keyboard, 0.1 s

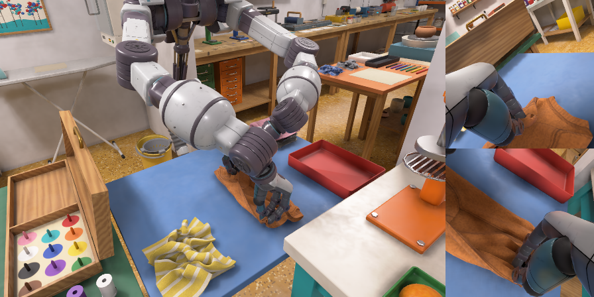R 95 558 558, -20 97 -11, 85 23 47, 0, tips 23 53 151, 30 71 154, 6 65 152. L 22 536 765, -23 97 -1, 97 23 11, 0, tips 17 -55 150, 26 -70 155, 6 -68 155. Base. Camera 585, -2 51 86, 100 5 0

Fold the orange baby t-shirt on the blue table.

R> d1 L> d3 f1 w1 q1 l1
